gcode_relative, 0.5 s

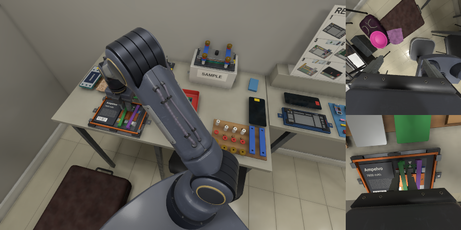R 541 -145 45, 0 0 -100, -77 -63 0, 20. L 276 406 365, 0 0 -100, 0 -100 0, 110. Base. Head -36 56. Camera 30 -41 673, 46 -33 -83, -59 -81 0

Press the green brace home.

T1 G91 G1 X-15.8 Y18.8 Z-1.3 A-0.2 B-0.2 C0.0 S0.8
T2 G91 G1 X-0.1 Y0.3 Z-0.1
